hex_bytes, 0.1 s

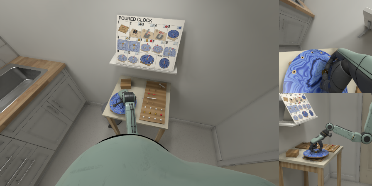R -137 779 503, -2 100 4, -37 -5 93, 5, tips 22 38 128, 25 71 130, 8 53 76, -13 50 68. Base. Head -17 53. Camera 822, 0 80 61, 100 0 0

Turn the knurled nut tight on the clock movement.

7F87FD7FF7F87F2977FFF800800800800800800800800800800800800800800800800800
